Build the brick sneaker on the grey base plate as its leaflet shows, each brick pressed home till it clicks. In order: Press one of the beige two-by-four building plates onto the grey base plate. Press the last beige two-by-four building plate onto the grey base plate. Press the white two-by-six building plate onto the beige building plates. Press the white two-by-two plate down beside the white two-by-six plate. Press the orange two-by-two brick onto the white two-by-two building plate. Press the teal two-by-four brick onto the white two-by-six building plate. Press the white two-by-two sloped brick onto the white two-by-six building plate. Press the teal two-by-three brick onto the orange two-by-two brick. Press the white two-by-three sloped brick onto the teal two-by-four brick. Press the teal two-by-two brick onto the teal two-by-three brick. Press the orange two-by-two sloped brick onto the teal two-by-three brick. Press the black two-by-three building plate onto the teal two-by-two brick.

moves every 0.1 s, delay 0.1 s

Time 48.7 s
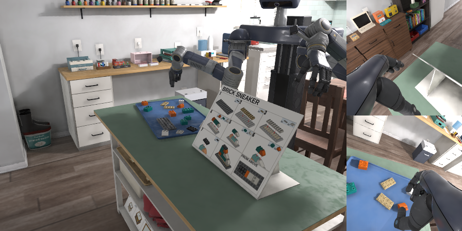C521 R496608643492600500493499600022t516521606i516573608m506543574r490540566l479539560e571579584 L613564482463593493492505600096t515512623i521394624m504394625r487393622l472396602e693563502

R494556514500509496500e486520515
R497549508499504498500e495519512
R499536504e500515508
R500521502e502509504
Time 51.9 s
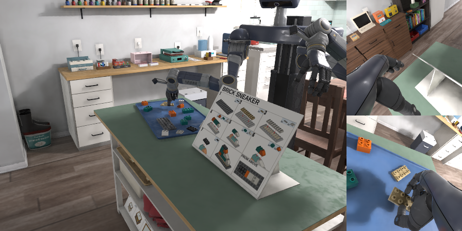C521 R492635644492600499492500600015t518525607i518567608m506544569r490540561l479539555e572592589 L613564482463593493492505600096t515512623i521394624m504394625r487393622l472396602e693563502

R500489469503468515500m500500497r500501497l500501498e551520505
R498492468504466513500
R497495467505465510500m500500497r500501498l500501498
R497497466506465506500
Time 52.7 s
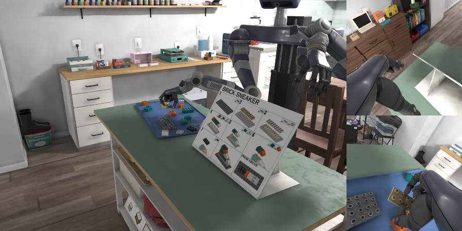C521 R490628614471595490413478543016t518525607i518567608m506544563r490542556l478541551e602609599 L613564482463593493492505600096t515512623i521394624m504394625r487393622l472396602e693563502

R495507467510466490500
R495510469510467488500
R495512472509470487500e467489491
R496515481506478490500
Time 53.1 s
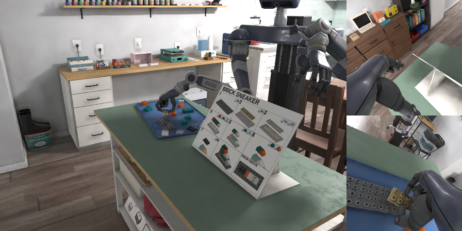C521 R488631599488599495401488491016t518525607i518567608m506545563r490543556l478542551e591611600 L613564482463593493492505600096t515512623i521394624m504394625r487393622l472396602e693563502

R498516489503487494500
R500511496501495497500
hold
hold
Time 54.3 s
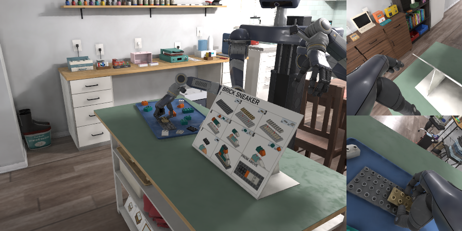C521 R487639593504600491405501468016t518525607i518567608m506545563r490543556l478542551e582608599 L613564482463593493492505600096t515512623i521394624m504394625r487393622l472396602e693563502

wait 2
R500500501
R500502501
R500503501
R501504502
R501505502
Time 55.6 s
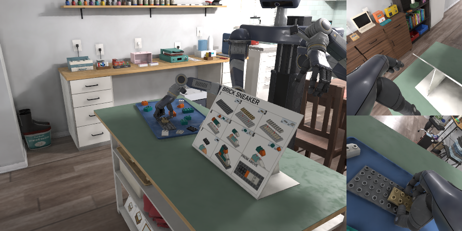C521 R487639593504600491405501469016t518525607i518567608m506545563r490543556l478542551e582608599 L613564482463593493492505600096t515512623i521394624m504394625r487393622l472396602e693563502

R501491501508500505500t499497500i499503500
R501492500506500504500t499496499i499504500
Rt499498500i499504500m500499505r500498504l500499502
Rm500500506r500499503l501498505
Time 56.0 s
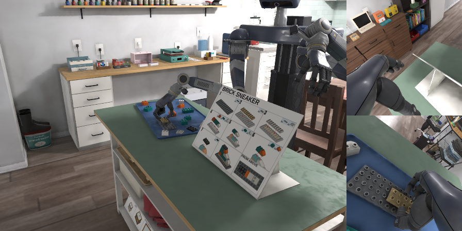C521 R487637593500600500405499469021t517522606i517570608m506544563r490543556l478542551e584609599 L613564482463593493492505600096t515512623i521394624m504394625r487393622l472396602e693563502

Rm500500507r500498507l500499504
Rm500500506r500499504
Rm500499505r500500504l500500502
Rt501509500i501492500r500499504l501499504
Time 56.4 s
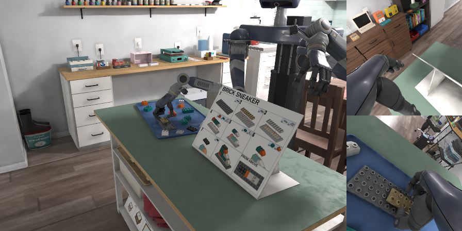C521 R487637593500600500405500469022t517521607i517572608m506544572r490541562l478540556e584609599 L613564482463593493492505600096t515512623i521394624m504394625r487393622l472396602e693563502

R501500502t501512500i501488500
R501502502i501488500
R500504501t500506500i501495500
R501506501t500504500i501497500
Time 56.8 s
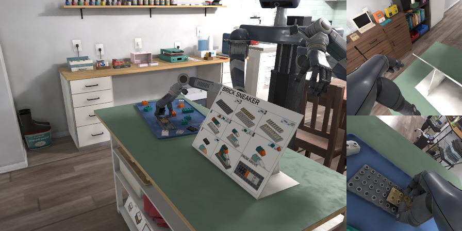C521 R487638593500600500405500469004t518532607i518560608m506543574r490540566l479539560e584609599 L613564482463593493492505600096t515512623i521394624m504394625r487393622l472396602e693563502

R502510502t499497500i500498500
R503514502t500496499i501495499m500500499r500501499l500500499e504503502
R503518502t500500498i501492498m500500497r500500497l500500497
R504519503t501503498i501492498l501500497
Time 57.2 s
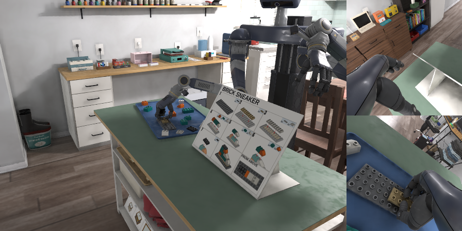C521 R487639593498600499405498469001t517534604i519557605m506543573r490540565l479539559e585610600 L614564482463593493492505600096t515512623i521394624m504394625r487393622l472396602e693563502

R505521503m500500497r500500497
R504519503t501503501i500498502m500500497r500500497l501501498
Rm500500497r500500497l501500498
Ri499501503m500500497r500500497l500500498
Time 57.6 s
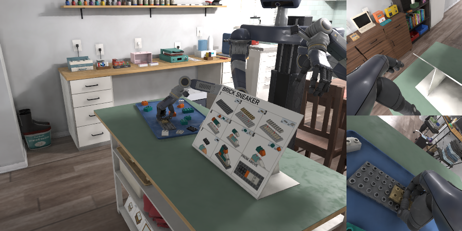C521 R488640593497600498405497469000t518538601i520550601m506543569r490540562l479540556e586611601 L614564482463593493492505600096t515512623i521394624m504394625r487393622l472396602e693563502

Rt500499503m500500497r500500497l500500498
Ri499502504m500500497l500500498
R503512501t500498504i499502504m500500499
R504503502t500497504i499505505m500500502r500500502l500500502
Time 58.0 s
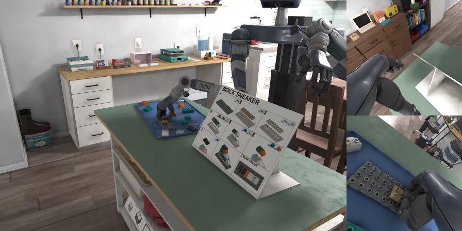C521 R488640593497600498405497469000t518539601i520551602m507543565r490540559l479540553e586611601 L614564482463593493492505600096t515512623i521394624m504394625r487393622l472396602e693563502

R505496503t499495505i498508506m500500505r500500504l500499504
R504492503i498508505m500500504r500499504
R502487508500501501500t499497503i498507504r500500502
R501481517499503503500m500500502r500500502l500500502
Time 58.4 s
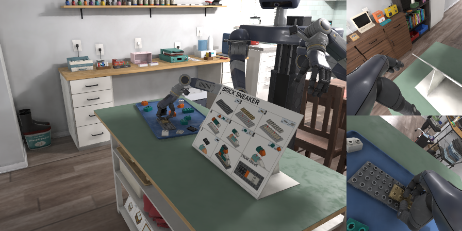C521 R489638594499600500405499469002t517534606i518559608m507543570r491539563l479539557e586610600 L613564482463593493492504600096t515512623i521394624m504394625r487393622l472396602e693563502

R500481531496508507500i500501500m500500502
R499486546494513511500m500500502r500500502e512511512
R499490556494515513500i500499499m500500502l500500502e514514516
R499493559496516511500m500500502r500501501
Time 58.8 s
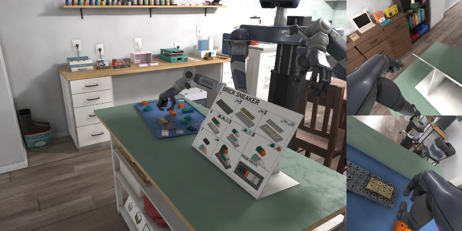C521 R488630609486599494402485483004t517533607i518561608m507543572r491539565l478539558e589613603 L613564482463593493492505600096t515512623i521394624m504394625r487393622l472396602e693563502

R498496559498516507500r500501501
R498499559499516502500m500501502
R497502559500517498500
R496504558500517494500e469492495
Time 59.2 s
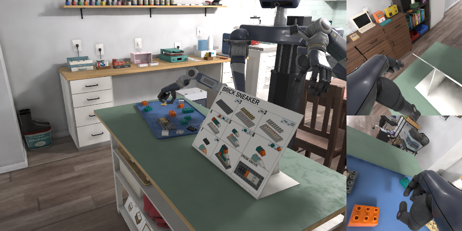C521 R487629636477597496403477508004t517533607i518560608m507543574r491540566l478539560e589617609 L613564482463593493492505600096t515512623i521394624m504394625r487393622l472396602e693563502

R495507558500516490500e457486493
R494511558500517486500
R495514549500514486500
R497516533500509491500
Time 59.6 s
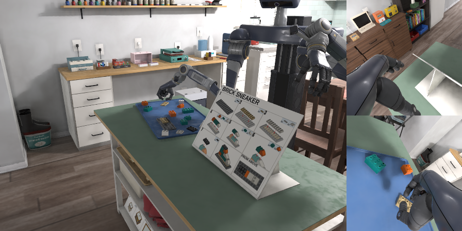C521 R486633661493600500406494533004t517533607i518560608m507544575r491540566l478539560e571612607 L613564482463593493492505600096t515512623i521394624m504394625r487393622l472396602e693563502

R499513517500505496500
R501506506
hold
hold
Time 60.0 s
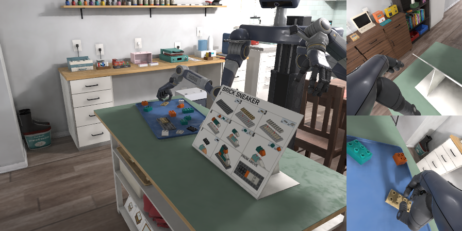C521 R486637667500600500408500539004t517533607i518560608m507544575r491540566l478539560e564610610 L613564482463593493492505600096t515512623i521394624m504394625r487393622l472396602e693563502

hold
hold
R500502501500500499500t500496499i499504500
R500504501t500488500i499513500
R500506501
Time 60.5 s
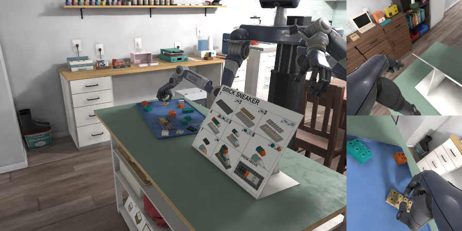C521 R485638667500600500408500539007t517531606i518563608m507544575r491540566l478539560e564611610 L613564482463593493492505600096t515512623i521394624m504394625r487393622l472396602e693563502

R501507501t500492501
R501507501t499497500
R500507501
Rt500499499
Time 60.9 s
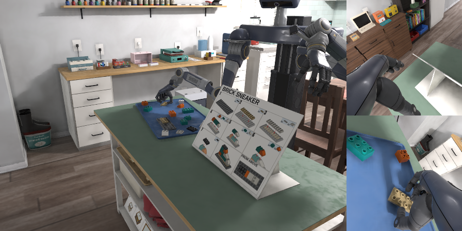C521 R486641667500600500408500539022t517521607i517573608m507544575r491540566l478539560e565612611 L613564482463593493492505600096t515512623i521394624m504394625r487393622l472396602e693563502

hold
R501500501
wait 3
Rt501508500i501492500
Rt501512500i501488500
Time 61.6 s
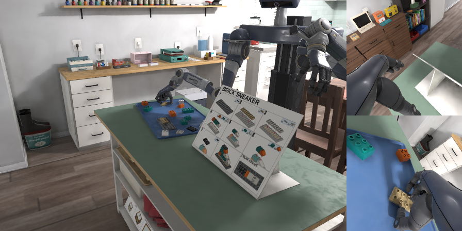C521 R486642667500600500408500539023t517521606i517573608m507544575r491540566l478539560e566612611 L613564482463593493492505600096t515512623i521394624m504394625r487393622l472396602e693563502

Ri501489500
Rt500503500i500499499
Rt500500498i501496497m500500498r499500499l501501499
R500502501t500504496i501492495m500500497r500500497l501500497
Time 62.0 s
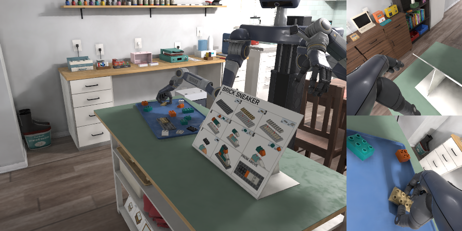C521 R486641667500600500408500539015t517526608i517568609m507544575r491540566l478539560e566612611 L613564482463593493492505600096t515512623i521394624m504394625r487393622l472396602e693563502

Rt500506496i501490495m500500497r500500497l501500497
Ri501491496m500500497r500500497l501500497
R501494496500499501500t501509497i502489496m500500497r500500497l501500497
R502484487500497504500m500500497r500500497
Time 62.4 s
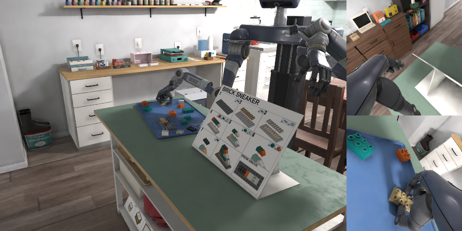C521 R486642667500600500408500539016t517525607i517567608m507544571r490540562l479539556e566612611 L613564482463593493492505600096t515512623i521394624m504394625r487393622l472396602e693563502

R504478472501494509500m500500497r500500497l500500498e523502489
R507480455501490514500m500500497r500500497l500500498e545510491
R508484445500487516500e557514499
R508488442498486515500m500500497r499501498l500501498e555512505
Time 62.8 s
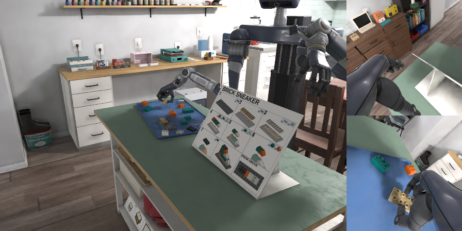C521 R487633651484599501405484527016t518525607i517567608m507544567r491540558l479539553e577614607 L613564482463593493492505600096t515512623i521394624m504394625r487393622l472396602e693563502

R507493441497486512500e545507506
R505496441498486508500e533503503
R505497440498486503500m500501498r500502499l500501499e520498498
R505499438499485498500e509493492
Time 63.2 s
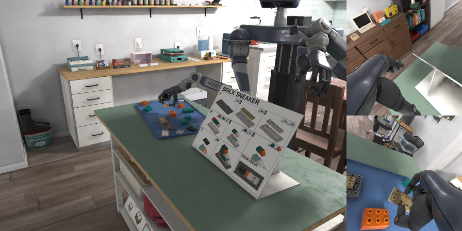C521 R489630624469595493405470508016t518525607i518567608m507544564r490541557l479540552e598618609 L613564482463593493492505600096t515512623i521394624m504394625r487393622l472396602e693563502

R504501438501485495500e500488485
R503503439503485491500e492484478
R503506439506485487500e485479473
R502509440509486485500e480474472
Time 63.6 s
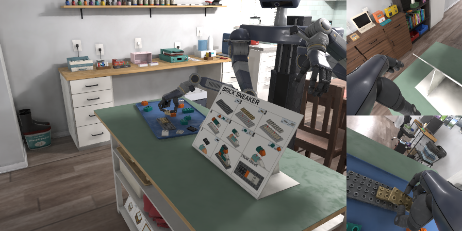C521 R491631596482598490403480485016t518525607i517567608m507545563r490542556l478541551e599613603 L613564482463593493492505600096t515512623i521394624m504394625r487393622l472396602e693563502

R502511450509488487500
R501513468506492491500
R501511484502496496500t499510495r500501499l500501500
R501505495
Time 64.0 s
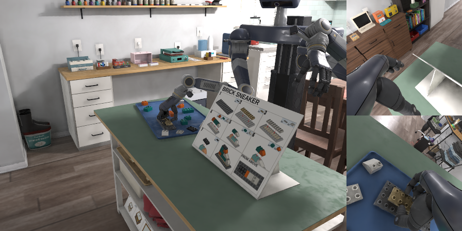C521 R492637577500600500405500469016t518525607i517567608m507545563r490542556l478541551e591604594 L613564482463593493492504600096t515512623i521394624m504394625r487393622l472396602e693563502

R501501500500500500500
R500500502500500500500
R500500501
R499500502497500499500
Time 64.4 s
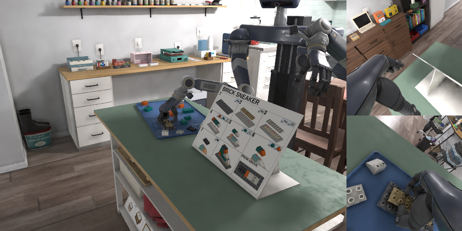C521 R492638576500600500405500468016t517525607i517567608m507545563r490543556l478542551e591604594 L613564482463593493492505600096t515512623i521394624m504394625r487393622l472396602e693563502

R499501504494501498500
R499502505494501498500
R500502503
R500502502
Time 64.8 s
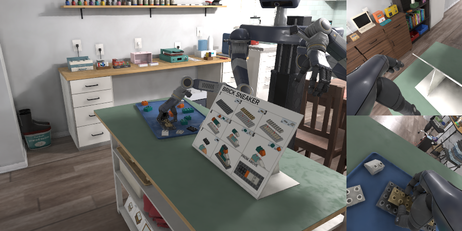C521 R492638577502600494405500469016t517525607i517567608m507545563r490543556l478542551e590604594 L613564482463593493492505600096t515512623i521394624m504394625r487393622l472396602e693563502

hold
hold
hold
R500499501499501500500
R500500501
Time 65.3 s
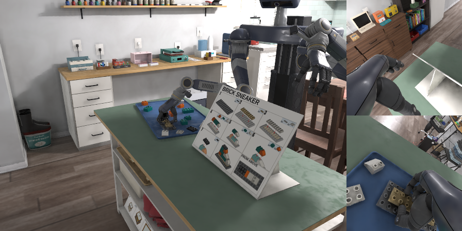C521 R492639577502600494405500469016t517525607i517567608m507545563r490543556l478542551e590604595 L613564482463593493492505600096t515512623i521394624m504394625r487393622l472396602e693563502

R500501501
R501503501
R501504502
R501505502
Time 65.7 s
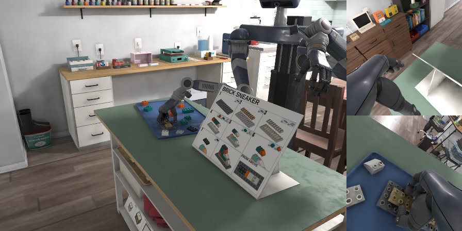C521 R492639577502600493405500470016t517525607i517567608m507545563r490543556l478542551e590605595 L613564482463593493492505600096t515512623i521394624m504394625r487393622l472396602e693563502

R501505502500500500500
hold
hold
R500503501t500504498i501494498
R500500501t500500501i500499500
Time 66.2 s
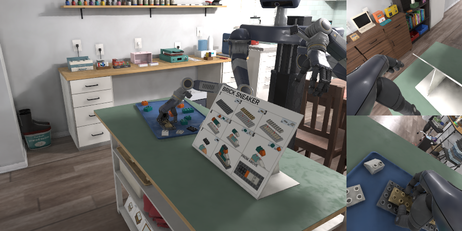C521 R492639577501600492405499470016t517526606i517568608m507545563r490543556l478542551e590605595 L613564482463593493492505600096t515512623i521394624m504394625r487393622l472396602e693563502

R500495502504499501500t500498500i500501500
R500491502507498502500t500497500i500503500
R500492501505499501500t499496500i499504500
Rt499498500i499504500m500499505r500498504l501498502
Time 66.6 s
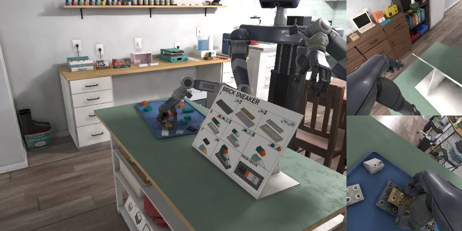C521 R492638577500600498405500468018t517524606i517569608m507545563r490543556l478542551e590605595 L613564482463593493492505600096t515512623i521394624m504394625r487393622l472396602e693563502

R500499501t500499500m500499506l500499503
Rm500500506r500498507l501498506
Rt501504500i501495499m499500507r500499508l501499507
Rt501512500i502487500r500499506
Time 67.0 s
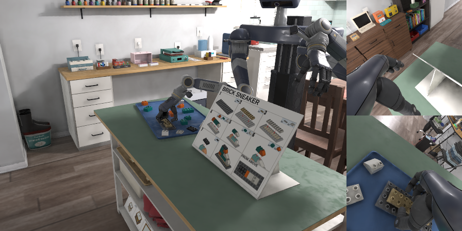C521 R492637577500600500405500468022t516522606i516572608m507544569r490541560l478540554e590604594 L613564482463593493492505600096t515512623i521394624m504394625r487393622l472396602e693563502

R501501501
R501503501i500495500
R500504502t500504500i500496500
R501507502t500501500i500499499
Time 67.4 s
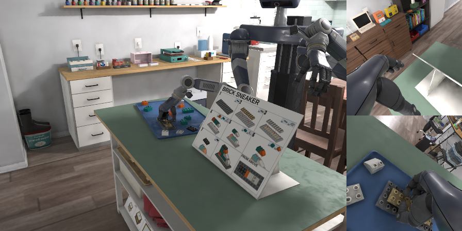C521 R492638577500600500405500468005t517533607i518561608m506544574r490540566l479539560e590604595 L613564482463593493492505600096t515512623i521394624m504394625r487393622l472396602e693563502

R502512502t500495499i501495499r500500499l500500499e504503502
R503516502t500499498i501493498m500500497r500500497l500500497e504504503
R504518503501499499500t501502498i502491497e504506505
R505519503i501493499m500500497r500500497l501500497
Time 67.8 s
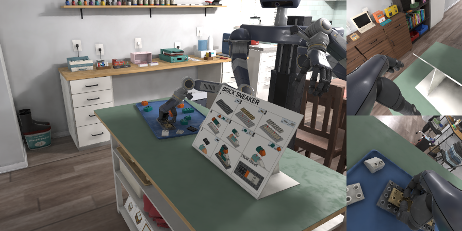C521 R492639577499600499405498469002t517533604i519557605m506544573r490540565l479539559e591605595 L614564482463593493492505600096t515512623i521394624m504394625r487393622l472396602e693563502

R504520503m500500497r500500497l501500498
R502517502t500502502i499500503m501500497r500500497l501500498
Rm501500497r500500497l500500498
hold
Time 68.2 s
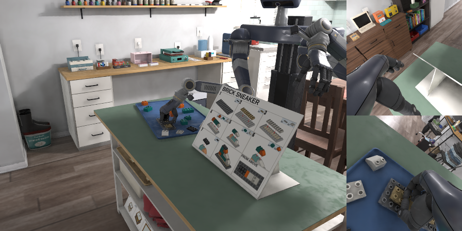C521 R492640578498600498405497468000t517538601i520551601m506544569r490540561l479539555e592606596 L614564482463593493492505600096t515512623i521394624m504394625r487393622l472396602e693563502

Rt501500503i499500503m500500497r500501497l500500498
R501516502t501499504i499501503r500500498
R503508502t501498504i499503504m499500500r499500500l501500500
R504499502t501496504i499507505m499501504r500499503l501499502
